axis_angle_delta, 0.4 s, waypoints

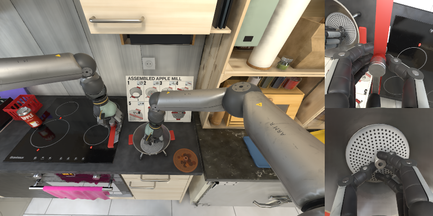R 550 52 30, 4 12 -99, 34 93 13, 11, tips 0 -12 144, 23 5 146, 0 17 147, -23 -3 142. L 539 232 180, -5 -9 -99, -13 99 -8, 18, tips 0 19 144, 23 -16 146, 0 -17 146, -23 -17 146. Base. Camera 139 2 700, 71 0 -71, 0 -100 0

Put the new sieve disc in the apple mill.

right position: 0.0 0.0 -0.1; rotation: 0.90 -0.36 0.24 0.2; gripper: 1.5; thumb: 0.0 -0.3 0.0; index: 0.0 0.3 0.0; middle: 0.0 0.3 0.0; ring: 0.0 0.3 0.0
left position: 0.0 0.0 0.1; rotation: 1.00 0.03 0.03 0.1; gripper: 0.3; thumb: 0.0 -0.9 -0.3; index: 0.0 0.4 -0.1; middle: 0.0 0.6 -0.2; ring: 0.0 0.4 -0.2
